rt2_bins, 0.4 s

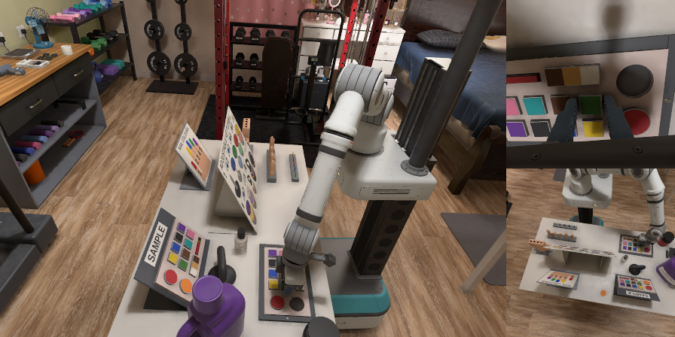R 387 469 827, 1 -10 -99, 8 99 -10, 32. Camera 554 981 1607, -7 -80 -59, -100 5 5

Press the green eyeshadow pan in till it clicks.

0 136 110 130 128 128 128 180
